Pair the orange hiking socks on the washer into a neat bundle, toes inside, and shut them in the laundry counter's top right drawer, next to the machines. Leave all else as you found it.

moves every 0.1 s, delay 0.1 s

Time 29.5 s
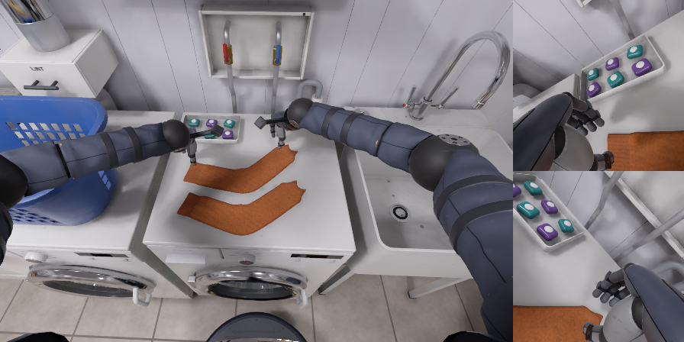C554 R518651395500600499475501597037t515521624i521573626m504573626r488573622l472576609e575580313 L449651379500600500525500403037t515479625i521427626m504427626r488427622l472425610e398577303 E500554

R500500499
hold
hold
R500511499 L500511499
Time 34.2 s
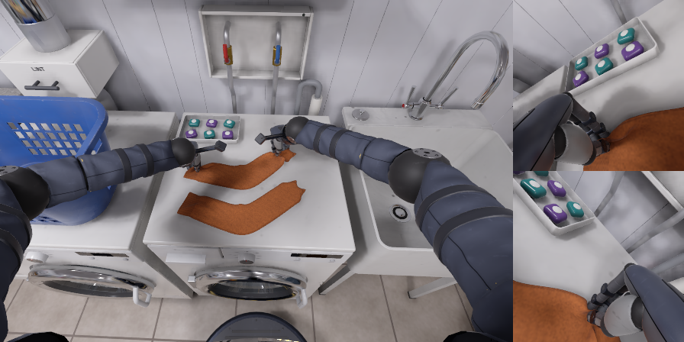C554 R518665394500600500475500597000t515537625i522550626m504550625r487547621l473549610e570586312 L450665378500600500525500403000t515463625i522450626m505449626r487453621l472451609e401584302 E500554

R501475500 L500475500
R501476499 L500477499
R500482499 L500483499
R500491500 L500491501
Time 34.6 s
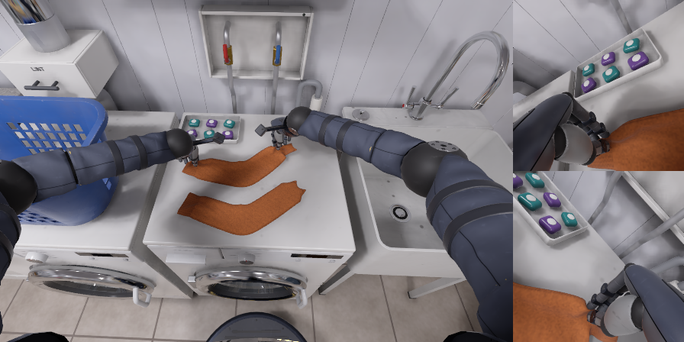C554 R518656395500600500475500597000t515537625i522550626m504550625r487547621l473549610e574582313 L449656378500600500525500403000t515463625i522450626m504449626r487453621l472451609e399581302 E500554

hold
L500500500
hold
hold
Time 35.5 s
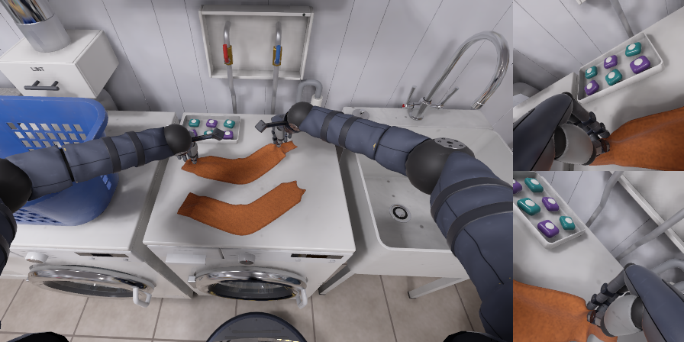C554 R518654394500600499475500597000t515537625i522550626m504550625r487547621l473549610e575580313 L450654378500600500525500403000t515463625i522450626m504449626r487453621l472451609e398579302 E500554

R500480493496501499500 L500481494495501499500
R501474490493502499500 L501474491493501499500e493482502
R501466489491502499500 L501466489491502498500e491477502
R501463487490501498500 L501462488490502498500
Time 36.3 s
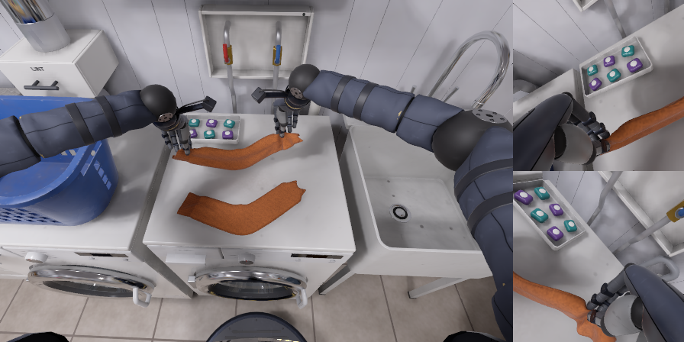C554 R519631384503598480479520596000t515538625i522550626m504550625r487547621l473549610e581568315 L450632368504598480521479404000t515463625i522450626m504450626r487453621l472451609e392567302 E500554

R503495456491501498500e519493494 L503496461492501499500
R504501451492502498500e521496492 L503501456492501499500
R504505449492502498500 L503504454492501499500
R504506449492501499500 L503505454493501498500
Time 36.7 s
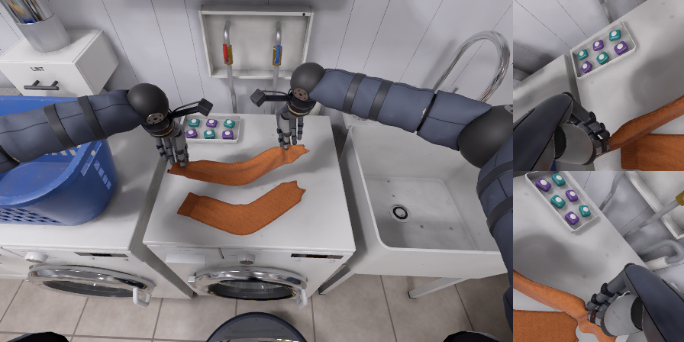C554 R520628363506594467483533593000t515538625i522550626m504550625r487547621l473549610e591565312 L451628349505594467518466408000t515463625i522450626m504450626r487453621l472451609e385565296 E500554

R504506448492501499500 L503506454493502498500e488500487
R504505448492501498500 L503505454492502499500e489500488
R504506448492501498500 L503505454492501499500e491501489
R504506448492501499500 L503505454492501498500e491502488
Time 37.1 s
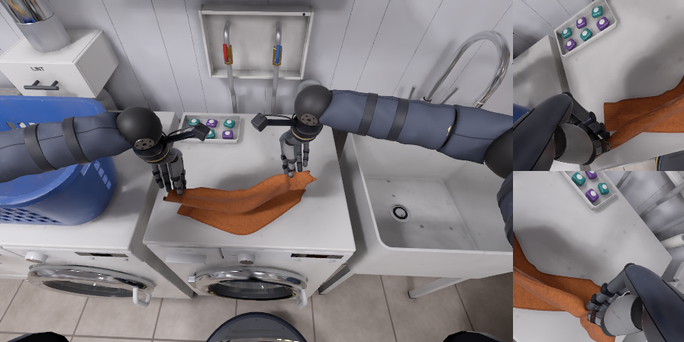C554 R522630341507590457485543589000t515538625i522550626m504550625r487547621l473549610e598567308 L453630329507590457515457411000t515463625i522450626m504450626r487453621l472451609e380566291 E500554

R504506449492502499500 L503505454492502498500e491502488
R504505450492502498500 L503504455493502499500
R503505454493501498500 L502504460494501499500
R503504462494501499500 L502504466494501499500
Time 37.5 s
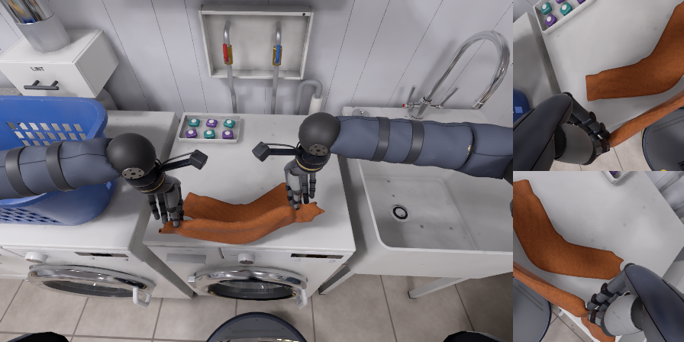C554 R523632319508585448488553584000t515538625i522550626m504550625r487547621l473549610e602569304 L454632309507585448512448416000t515463625i522450626m504450626r487453621l472451609e377567286 E500554

R502503473496501499500e504501497 L502503476495501499500
R501503483497500499500 L501503485
R500506494498500500500 L500506495498500500500
R500512503498500500500 L499511503498500500500
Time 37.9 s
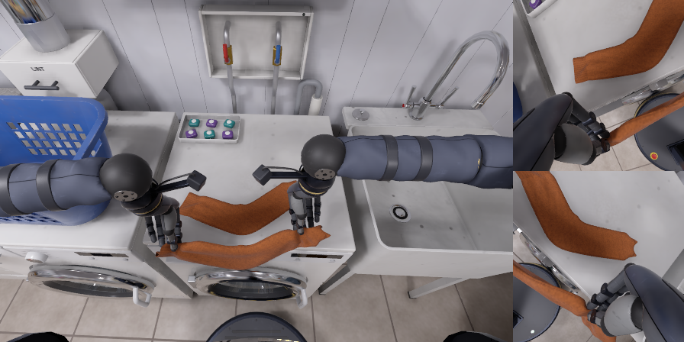C554 R524633309508582444489557581000t515538625i522550626m504550625r487547621l473549610e603570303 L454634300508582444511443418000t515463625i522450626m504450626r487453621l472451609e376568284 E500554

R499519511497500500500 L499519510497500499500
R498525515497500500500 L499526515
R497527519499500500500 L498527520
R497524523503500500500 L496524523502500501500
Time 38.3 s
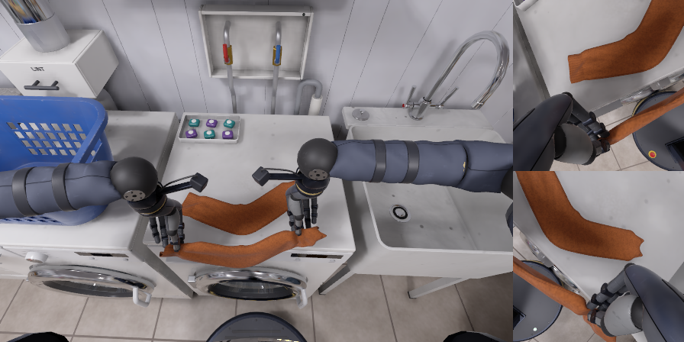C554 R524641312508580441489560579000t515538625i522550626m504550625r487547621l473549610e601574304 L454641304509580441511440420000t515463625i522450626m504450626r487453621l472451609e377571285 E500554

R496518527507500501500 L496518527507500501500
R496512531511500502500 L496512531511500502500e504501505
R495508533514500502500 L495508533514500502500e503498505
R495507533515500502500 L495506533515500502500e502500503
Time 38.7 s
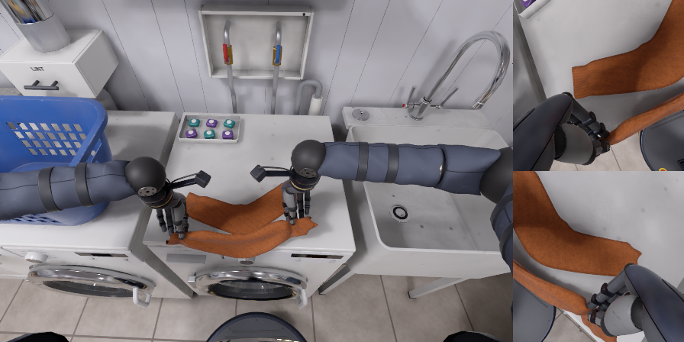C554 R522650326507586450488551585000t515538625i522550626m504550625r487547621l473549610e597577305 L452650317507586450512449415000t515463625i522450626m504450626r487453621l472451609e380573288 E500554

R496507532516500502500 L495507532516500502500
R496509530517500502500e497504500 L496509531517500502500
R496512527517500503500e497506499 L496512527517500502500
R496514525516500503500 L497515524516500502500
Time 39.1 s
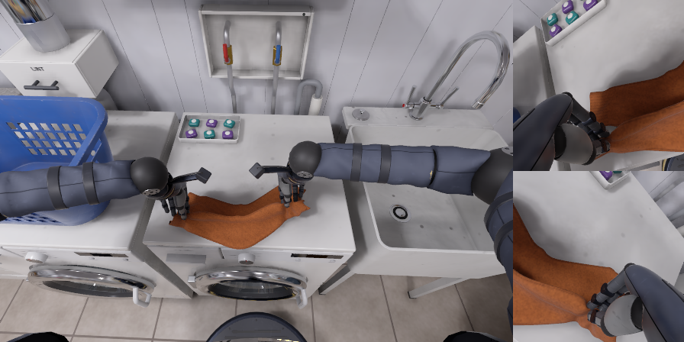C554 R520654340505596471487529595000t515538625i522550626m504550625r487547621l473549610e596579305 L450654332504596471512471405000t515463625i522450626m504450626r487453621l472451609e381576288 E500554

R497516521515500502500 L497517520514500502500
R497517517513500502500 L498516517513499502500
R498513512510500502500 L499513512510500501500
R499509507506500501500t504534484i496481491m500493496 L499509508506500501500
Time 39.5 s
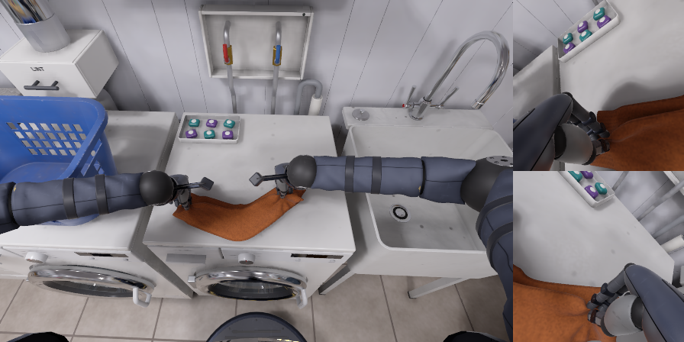C554 R519661349502600490486510599000t515538625i522550626m504550625r487547621l473549610e594584303 L449661341501600491513491401000t515463625i522450626m504450625r487453621l472451609e383581288 E500554

R500504504503501500500t503523490i497489495m500499498r500505501l498505500 L499504504503500501500t503475489i498512495m501503497r499495501l499495501
R500501501t501503497i499507500m500510500r500510500l498512501 Lt501495496i499495499m500491499r500490500l499488501
Rt500488500i499515500m500513501r499519500l498518500 Lt500511499i499486500m500488499r499481500l500482501
Rt501484500i500516500m500513500r500515500l500515500 Lt500514500i499483499m500484500r500485500
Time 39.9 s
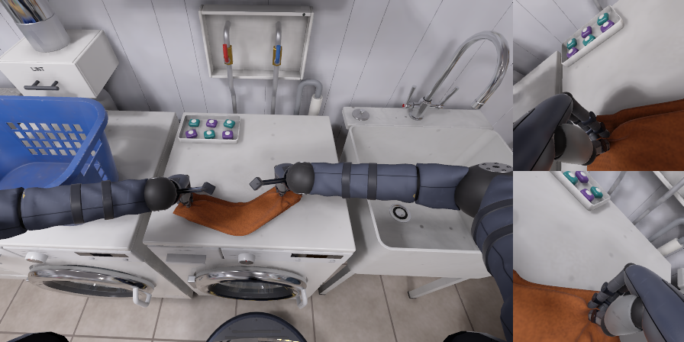C554 R518662351501600494487506599000t514540623i521555626m504556624r487554622l471557610e593585303 L448662343500600495513495401001t515461624i521446626m504444625r487446622l471443610e384582288 E500554

Rt500484501i500513499m500511500r501508500l501508499 Lt500515501i500485500m500488501r501492500
Rt500494500i500505499m500506500r501505500l502505499 Lt500506501i500493500m500494501r501495500l501495499
Lt500501500i500499500
R500500500 Lr500497500
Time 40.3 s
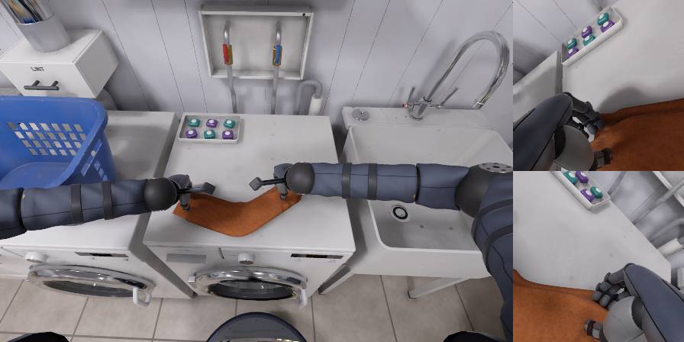C554 R518662351501600494487506599029t515525624i521569625m504568625r488566622l472569609e594585303 L449662343500600494513494401029t515476624i521431625m504431625r488434622l472432610e384582288 E500554

hold
hold
hold
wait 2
R500492500 L500494500
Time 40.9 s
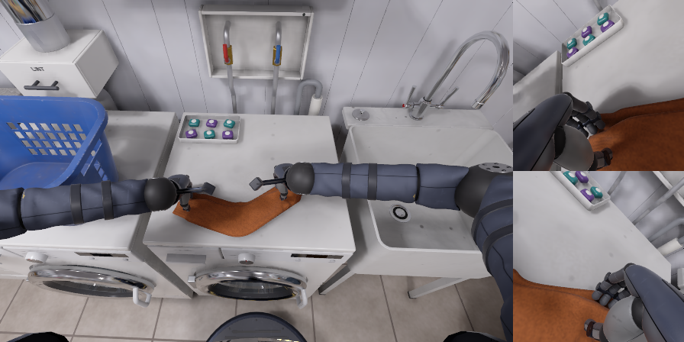C554 R518662351501600494487506599029t515525624i521569625m504568625r488568622l473571609e594585303 L448662343500600494513494401028t515475624i521431625m504432625r488431622l473429609e384582288 E500554

R501484500500499500500t500495500i500505500m500505500r500506500l500505500 L499486500t500502500i500498500m500498500r500498500l500498500
R503477500501496501500t500490500i500510500m500510500r500510500l500509500 L497476500501501500500
R506476499501493501500r500509500e514482500 L494467499501503500500e487480495
R509481498500489501500l500505500 L489458499501505500500e483474491
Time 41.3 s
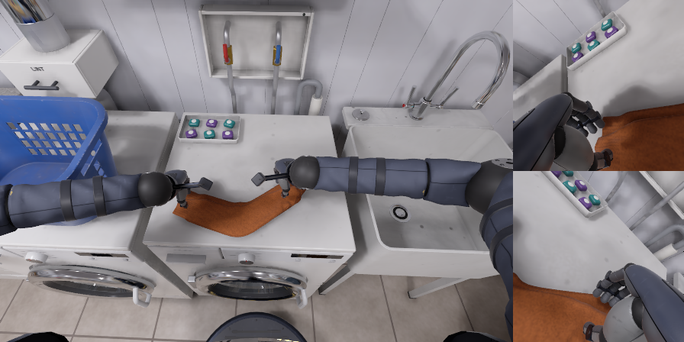C554 R519654351501600495481505598045t515517624i521577625m504577625r488577622l473579609e598580303 L447653343500600495511495401031t515476624i521430625m504430625r488429622l473427609e381577286 E500554

R512489498500485501500 L484453499500507500500e478470484
R513494498501482501500l500501500 L480452499500509499500e477471477
R514495498501482502500 L477452499501510500500e478470474
R514496498500482502500 L476452499501511500500
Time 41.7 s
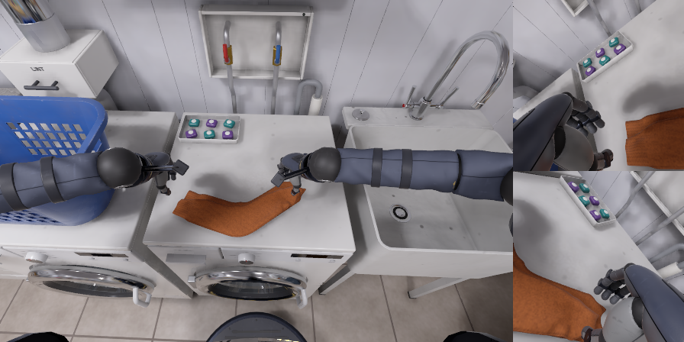C554 R524650350500600496461503592049t515515624i521579625m504578625r488578622l473580609e604575301 L440635342500600496501496400032t515477624i521430625m504430625r488429622l473427609e373568280 E500554

R514496498500482501500 L476453498501511500500
R513495498501482501500 L475453499501511500500
R513496498501482502500 L475453499501511499500
R514496498500481502500 L475453499501511499500
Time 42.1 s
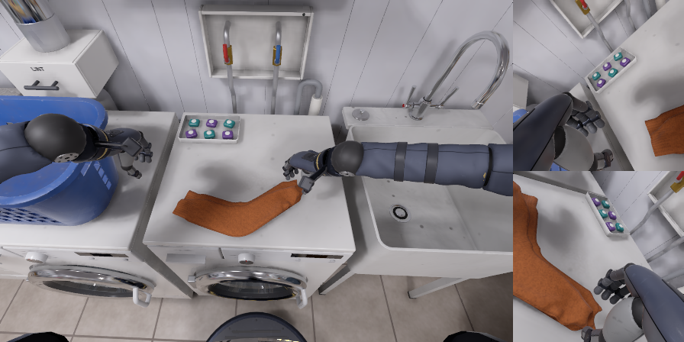C554 R530649349499600497435501576049t515515624i521579625m504578625r488578622l473580609e611567297 L428612342500600498483498402032t515477624i521430625m504430625r488429622l473427609e364555264 E500554

R514496498500481501500 L476454499501510500500
R514495498501482501500 L479458499501509500500
R514496499501482502500 L482465499500508500500
R514496499501482502500e505493496 L487475499500506500500
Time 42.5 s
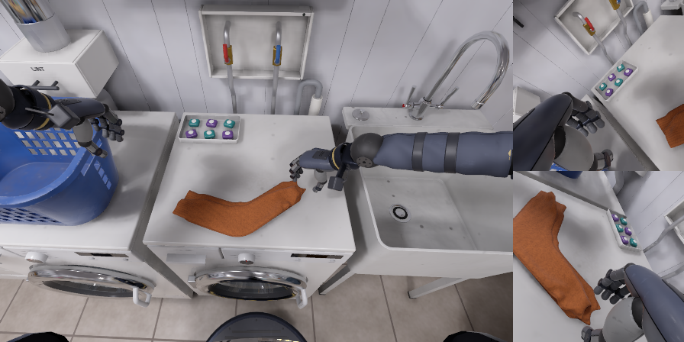C554 R536647349497600498417499556049t515515624i521579625m504578625r488578622l473580609e614559297 L419595341500600500469500405032t515477624i521430625m504430625r488429622l473427609e362551255 E500554

R514496499501482501500e507504492 L491483500500504500500
R514496498500482501500e508511490 L496492500
R514496498500481501500
R514496498501481502500
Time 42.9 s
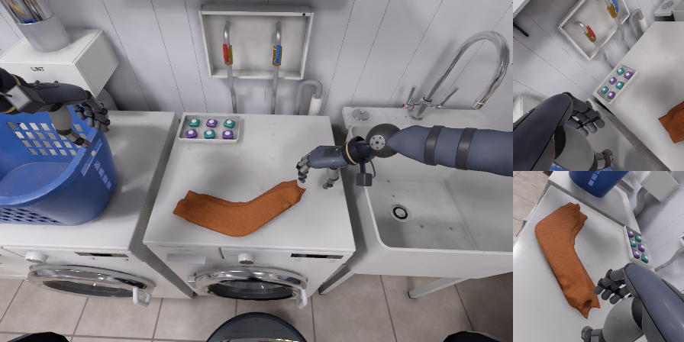C554 R542645348497600498407498536049t515515624i521579625m504578625r488578622l473580609e616560294 L417590341500600500466500406032t515477624i521430625m504430625r488429622l473427609e362550254 E500554

R513496498501481502500
R513496498500482501500
R513496498500482501500
R513495498501481502500
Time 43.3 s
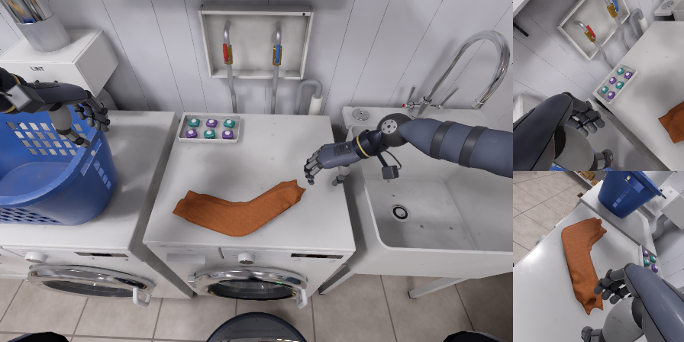C554 R547643347495600498401495509049t515515624i521579625m504578625r488578622l473580609e617565292 L417590341500600500466500406032t515477624i521430625m504430625r488429622l473427609e362550254 E500554

R514496498501481502500 L500500500
R514496499501482501500e495498506
R514496499501482501500
R513496499500483501500
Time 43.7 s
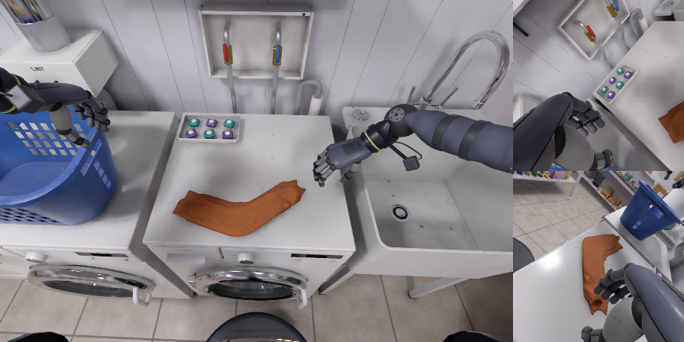C554 R554641347492600498403492478049t515515624i521579625m504578625r488578622l473580609e616566293 L417590341500600500466500406032t515477624i521430625m504430625r488429622l473427609e362550254 E500554

R511497498500484501500
R509497499500488500500
R506498499500492500500
R503499500500496500500
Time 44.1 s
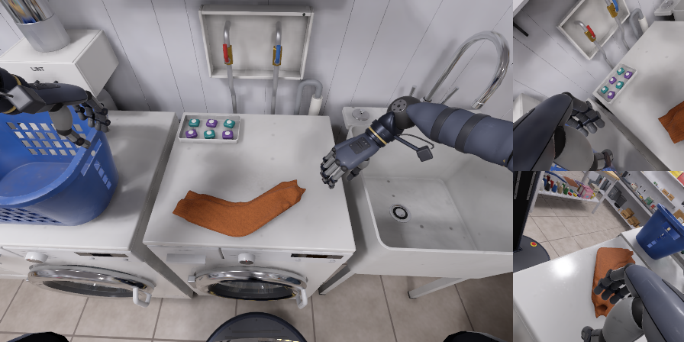C554 R558640346492600496408491461049t515515624i521579625m504578625r488578622l473580609e614566295 L417590341500600500466500406032t515477624i521430625m504430625r488429622l473427609e362550254 E500554

hold
hold
hold
B500500505
B500500519
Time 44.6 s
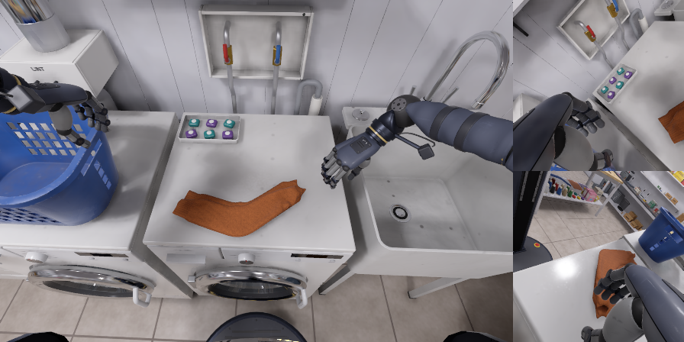C554 R558640346492600496409491459049t515515624i521579625m504578625r488578622l473580609e613566295 L417590341500600500466500406032t515477624i521430625m504430625r488429622l473427609e362550254 E500554

R499499500 L499500499 B500500537
R497499500 B500500551
B500500556
L498500499 B500500551
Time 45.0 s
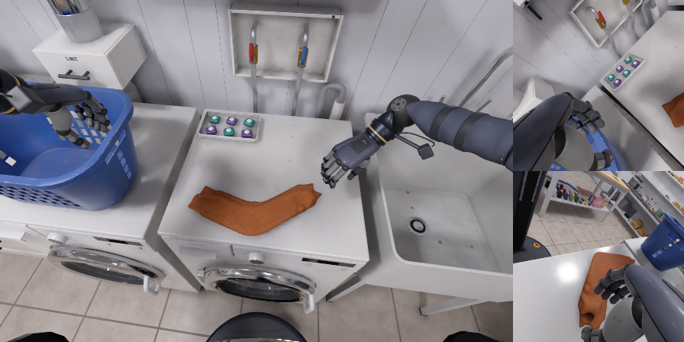C554 R557640346492600496409491459049t515515624i521579625m504578625r488578622l473580609e615566293 L417590341500600500466500406032t515477624i521430625m504430625r488429622l473427609e362550257 E500554

B500500537
B500500517
R504501499 L504499501
hold
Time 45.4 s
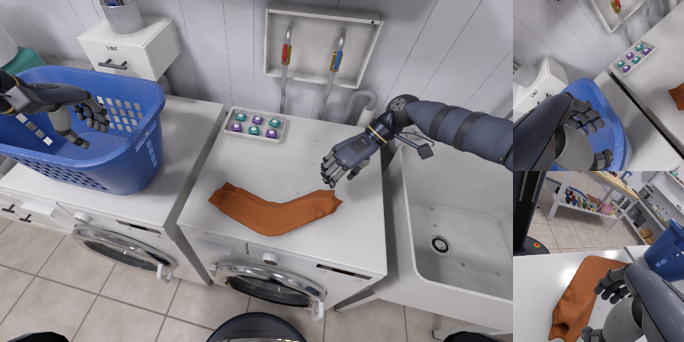C554 R558640346492600496409491459049t515515624i521579625m504578625r488578622l473580609e614566296 L417590341500600500466500406032t515477624i521430625m504430625r488429622l473427609e362550254 E500554

hold
hold
hold
hold
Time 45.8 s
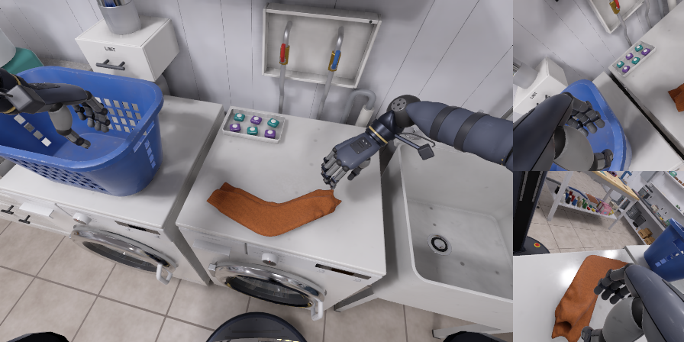C554 R558640346492600496409491459049t515515624i521579625m504578625r488578622l473580609e614566295 L417590341500600500466500406032t515477624i521430625m504430625r488429622l473427609e362550254 E500554

hold
hold
R500511500t500495500i500505500m500505500r500505500l500505500
R498524500
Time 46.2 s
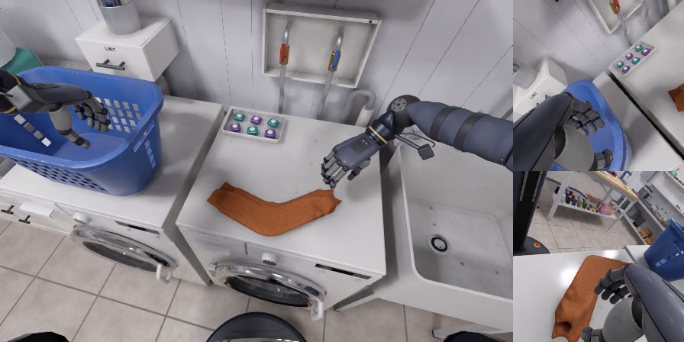C554 R558642346492600496409491459051t515514624i521580625m504579625r488579622l473582609e613567295 L417590341500600500466500406032t515477624i521430625m504430625r488429622l473427609e361550254 E500554

R497538499l500504500
R497545500
R498543499e485520506
R498534500
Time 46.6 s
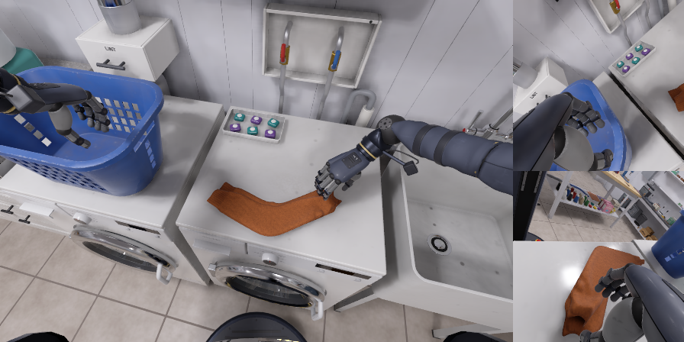C554 R557659345492600496409491459058t515510624i521583625m504583625r488583622l472586609e607576297 L417590341500600500466500406032t515477624i521430625m504430625r488429622l473427609e362550254 E500554

R499523500501499500500
R499515499t500506500i500495500m500496500r500496500l500496500
R499507499i500494500m500495500r500495500l500495500
R498503498m500495500r500495500l500495500
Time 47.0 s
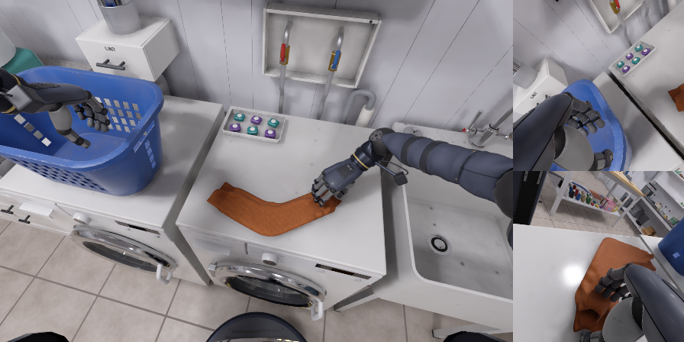C554 R557665346492600497409492459054t515511624i521580625m504580625r488580622l473582609e605580299 L417590341500600500466500406032t515477624i521430625m504430625r488429622l473427609e362550254 E500554

R497503498i500495500m500495500r500495500l500495500
R496503498i500495500m500495500r500495500l500495500
R496503497t500505500m500495500r500495500l500495500
R496503497t500501500i500496500m500495500r500495500l500495500
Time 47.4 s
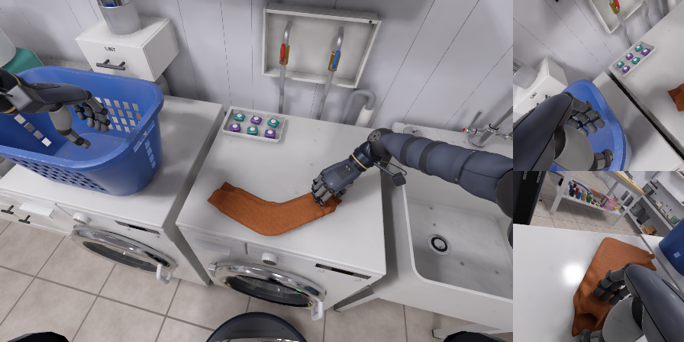C554 R555665345493600497409492459048t515511624i521574625m504574625r488574622l472576609e605580298 L417590341500600500466500406032t515477624i521430625m504430625r488429622l473427609e362550254 E500554

R496503497i500496500m500495500r500495500l500495500
R495503497i500496500m500495500r500495500l500495500
R496503497i500496500m500495500r500495500l500495500
R496503497i500497500m500495500r500495500l500495500
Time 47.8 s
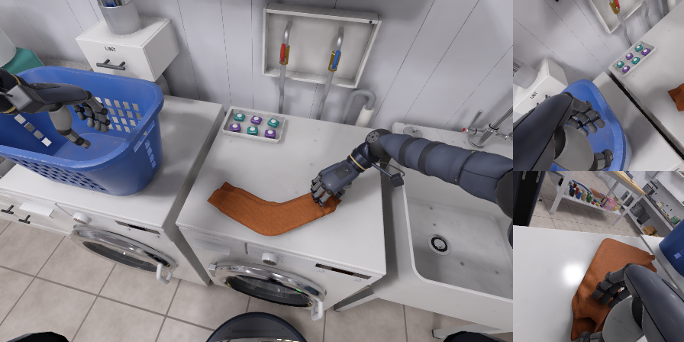C554 R554665345493600497409492459046t515508624i521569625m504568625r488568622l472570609e605580298 L417590341500600500466500406032t515477624i521430625m504430625r488429622l473427609e362550254 E500554

R496503497t500504500i500496500m500495500r500495500l500495500
R496503497m500495500r500495500l500495500
R496503497i500497500m500495500r500495500l500495500
R496503497i500497500m500495500r500495500l500495500
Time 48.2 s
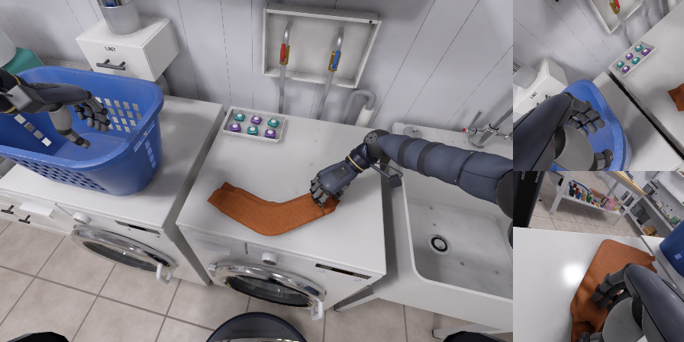C554 R553665344493600497409492459042t515507624i521565625m504563625r488563622l472564609e605580298 L417590341500600500466500406032t515477624i521430625m504430625r488429622l473427609e362550254 E500554

R496503497i500497500m500495500r500494500l500495500
R496503497i500497500m500495500r500494500l500495500
Ri500497501m500495500r500494500l500495500
Ri500497501m500495500r500494500l501495500
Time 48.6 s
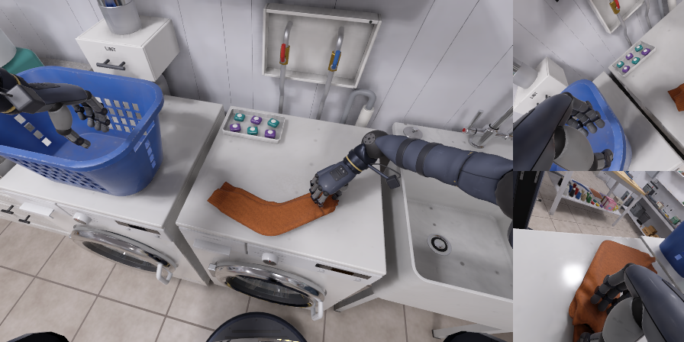C554 R551665344493600497409492459036t515508624i521560625m504557625r488555622l472557609e605580298 L417590341500600500466500406032t515477624i521430625m504430625r488429622l473427609e362550254 E500554

Ri500496500m500495500r500494500l501495500
Ri500495500m500495500r500494499l500495500
Ri500495500m500495500l500495500
Ri500495500m500495500
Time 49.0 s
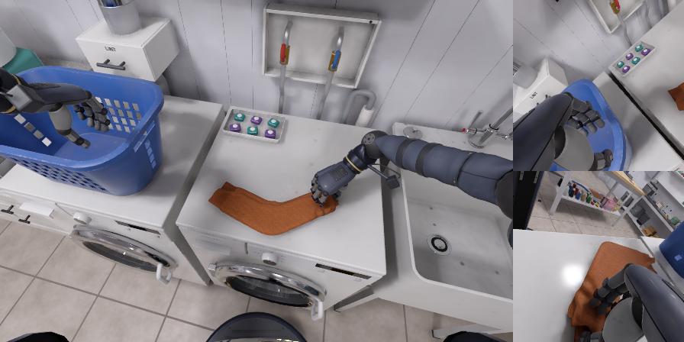C554 R551665344492600497409492458029t515509624i521555625m504551625r488548621l472551609e605580298 L417590341500600500466500406032t515477624i521430625m504430625r488429622l473427609e362550254 E500554

Ri500495500m500496500r500499500
R500502499i500495500m500497500
R499498499500500499500i500495499
R498491498501501496500t501521498i499494497m500497498
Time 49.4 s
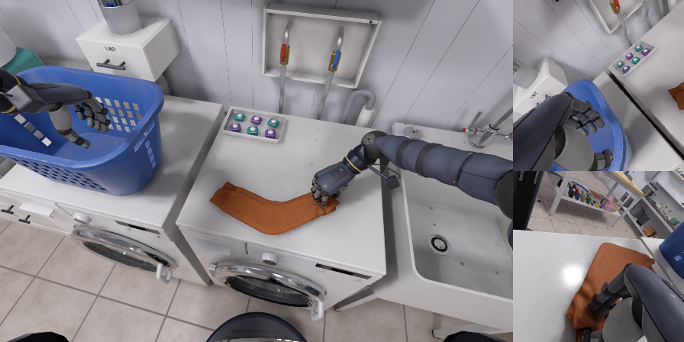C554 R551665343492600497409492458022t515511624i521549625m504547625r488547621l472549609e605580298 L417590341500600500466500406032t515477624i521430625m504430625r488429622l473427609e362550254 E500554

R494481497503501493500t502534494i499489495m501494497e509479502
R489473495504500491500t503540489i498485493m501492495
R483469493505500489500t503528490i498488494
R478471492505500488500t503525490m500495497
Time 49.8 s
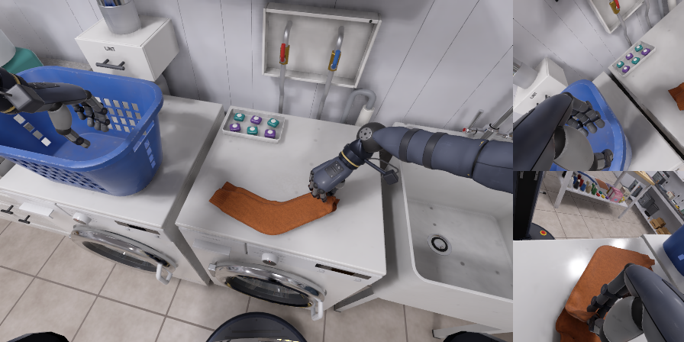C554 R547655342506600503409506459000t515532622i521544623m505543623r488547621l472549609e608570299 L417590341500600500466500406032t515477624i521430625m504430625r488429622l473427609e362550254 E500554

R473477491506500488500t503526490i497486493
R469483489506500488500
R467490488505500487500e476481521
R466498488505500487500t503526489e468484524
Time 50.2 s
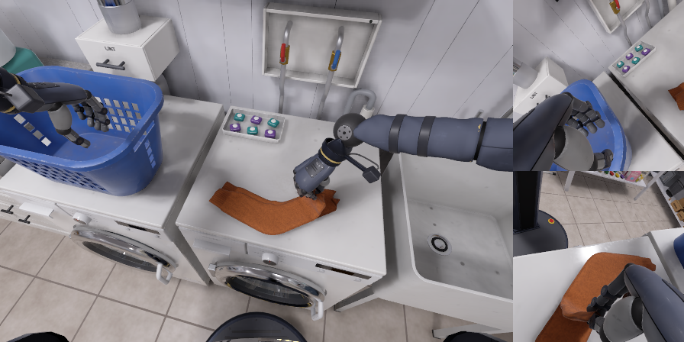C554 R537647338522597510411524460000t515533622i521545624m505544624r488547621l472549609e605563303 L417590341500600500466500406032t515477624i521430625m504430625r488429622l473427609e362550254 E500554

R466507488506500487500
R468515488506500487500
R474521490506500486500
R481525493506500487500
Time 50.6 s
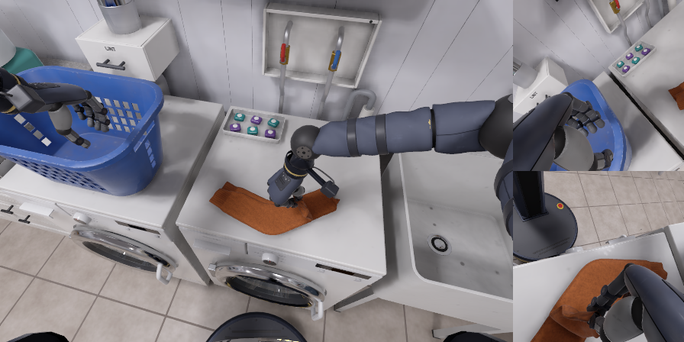C554 R524651334541590518418544463000t515534622i522545624m505544624r488547621l472549609e590559313 L417590341500600500466500406032t515477624i521430625m504430625r488429622l473427609e362550254 E500554

R488522495505500491500
R494515497504500494500t503525490
R498507499t502518494i498495497m499501499r499505501l499505501
Rt501504500i500510501m499514502r500510500l499511501
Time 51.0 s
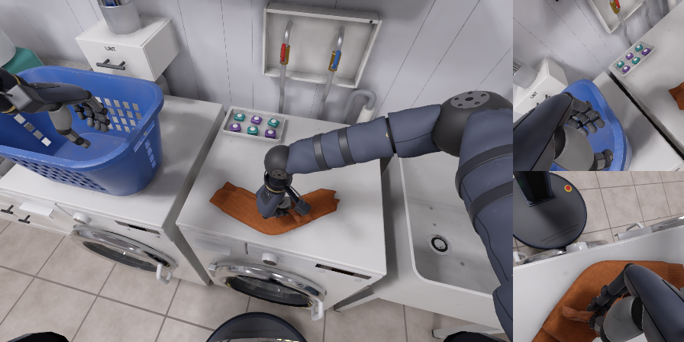C554 R519659332552582524425557466000t515534622i521546624m505545624r487548622l472550610e576563318 L417590341500600500466500406032t515477624i521430625m504430625r488429622l473427609e362550254 E500554

R500500499500500500500t500493502i500518502m499519502r499522502l499518501
Rt500489502i500519500m500516501r500515500l500512500
R500500500i500515500m500512500r500510499l501510499
Ri500506500
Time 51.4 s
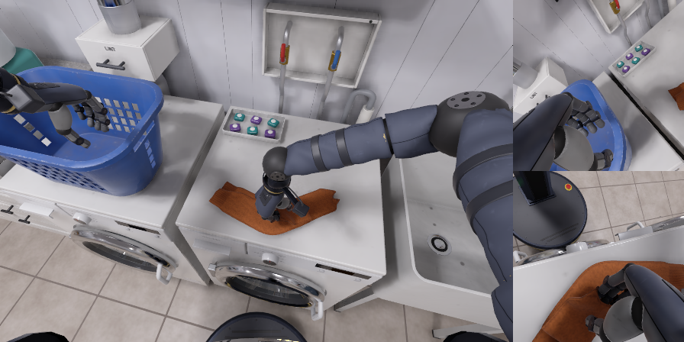C554 R519659332552582524425557466023t515527624i521566625m504564625r487566622l472566610e576563318 L417590341500600500466500406032t515477624i521430625m504430625r488429622l473427609e362550254 E500554

Rt500499500
hold
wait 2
R496498498499500502500
R492495496497500505500
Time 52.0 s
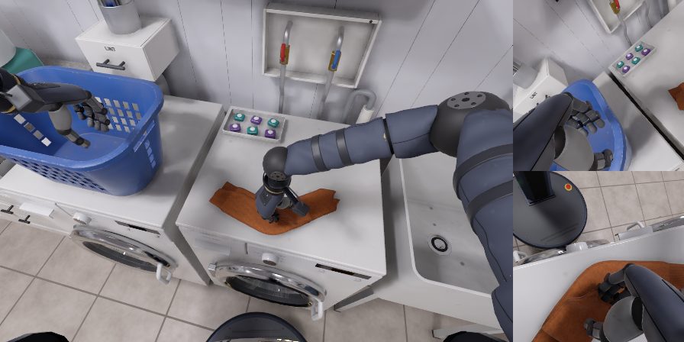C554 R519659332552582524425557466027t515526624i521568626m504568625r487568621l472570609e576563318 L417590341500600500466500406032t515477624i521430625m504430625r488429622l473427609e362550254 E500554

R488489494496500509500
R487483493494500512500
R492477496493500514500e521495494
R499474499493500515500t500496500i500504500m500504500r500505500l500505500e528493491
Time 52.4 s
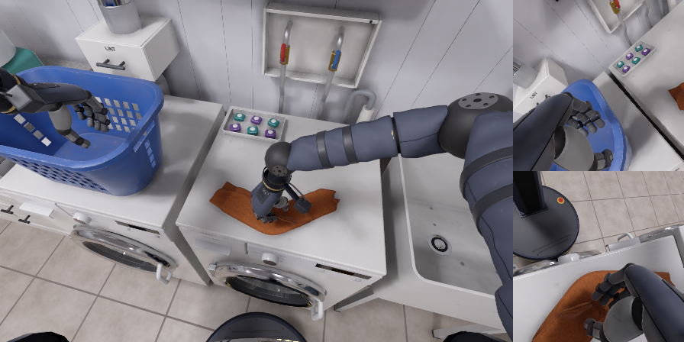C554 R514654329539590517418543463027t515526624i521568626m504568625r487568621l472570609e582562316 L417590341500600500466500406032t515477624i521430625m504430625r488429622l473427609e362550254 E500554

R508478503493500515500t500492500i500508500m500508500r500508500l500508500
R514487505493500516500
R520496507493500516500
R524503508493500515500
